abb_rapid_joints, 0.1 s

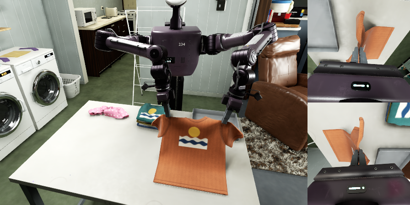R joints 109 28 -103 100 -70 11 82, 513 -43 992, 15 19 -97, -98 16 -12, 2. L joints 120 44 -122 92 -65 26 -140, 557 210 992, 9 -23 -97, 98 -15 13, 3. Torso joints 704. Base. Camera 1294 -60 1513, -86 -5 -51, -5 100 -1
T_ROB_R: MoveAbsJ [109.2,28.2,-102.7,99.6,-70.3,10.8,81.9], vmax, fine, tool0;
T_ROB_R: g_MoveTo 2.1;
T_ROB_L: MoveAbsJ [119.6,43.5,-121.6,91.8,-64.6,25.6,-139.7], vmax, fine, tool0;
T_ROB_L: g_MoveTo 3.4;
Set_torso [704.2];
Set_base [0.0,0.0,0.0];

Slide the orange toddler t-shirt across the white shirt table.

T_ROB_R: MoveAbsJ [113.3,28.2,-102.7,100.0,-71.5,13.5,82.1], vmax, fine, tool0;
T_ROB_R: g_MoveTo 3.5;
T_ROB_L: MoveAbsJ [122.6,44.0,-120.5,92.8,-66.6,26.4,-139.2], vmax, fine, tool0;
T_ROB_L: g_MoveTo 3.6;
Set_base [-0.1,-0.1,0.0];
